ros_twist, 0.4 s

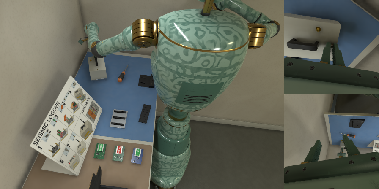R 397 -125 392, 24 47 -85, -97 1 -26, 58. L 432 544 109, 0 1 -100, 99 11 0, 8. Base. Camera -752 301 1040, 66 -6 -75, -4 -100 5

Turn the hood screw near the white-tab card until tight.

right_twist: {linear: {x: 0.000, y: 0.000, z: 0.000}, angular: {x: 0.00, y: 0.00, z: 0.00}}
right_gripper: {position: 0.058}
left_twist: {linear: {x: -0.001, y: 0.000, z: 0.000}, angular: {x: 0.00, y: 0.02, z: -2.09}}
left_gripper: {position: 0.000}
cmd_vel: {linear: {x: 0.000, y: 0.000}, angular: {z: 0.000}}
